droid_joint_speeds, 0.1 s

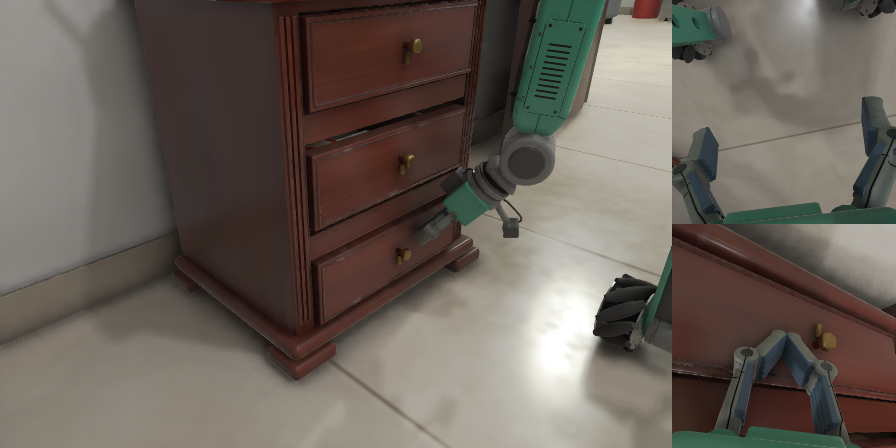R joints 51 3 -6 51 65 35 8, 367 -481 130, 25 -61 -75, 94 35 3, 0. L joints 70 -5 47 83 70 49 -77, 328 -11 291, 0 0 -100, 0 100 0, 116. Torso joints 32. Camera 949 -36 530, -58 -67 -46, -75 67 -2

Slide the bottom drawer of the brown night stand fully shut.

[0.00, 0.00, 0.00, 0.00, 0.00, 0.00, 0.00, 1.00, 0.00, 0.00, 0.00, 0.00, 0.00, 0.00, 0.00, 0.00, 0.000]
